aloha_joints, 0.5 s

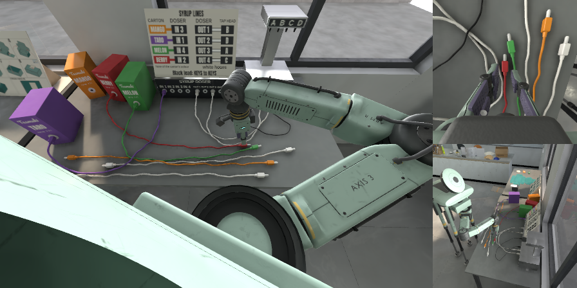R joints 48 102 -85 133 95 -96 147, 580 70 64, 10 -19 -98, -88 -47 0, 24. Torso joints 612. Base. Head 24 57. Camera 220 29 548, 50 22 -84, 41 -91 0
[0.838, 1.779, -1.491, 2.317, 1.658, -1.672, 2.559, 0.20, 0.612, 0.000, 0.000, 0.000, 0.419, 0.993]

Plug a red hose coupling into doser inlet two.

[0.924, 1.698, -1.490, 2.287, 1.667, -1.622, 2.446, 0.20, 0.611, 0.000, 0.000, 0.000, 0.421, 0.991]
